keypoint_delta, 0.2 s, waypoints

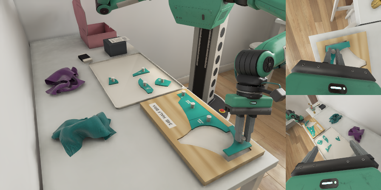R -132 119 1083, -4 64 -77, -99 7 10, 110. L 269 439 422, -6 93 -37, -99 -9 -6, 15. Base. Camera 501, -2 56 83, 100 3 0

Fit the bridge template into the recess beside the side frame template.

R500500500 L500503500504499501495499500 B500500500
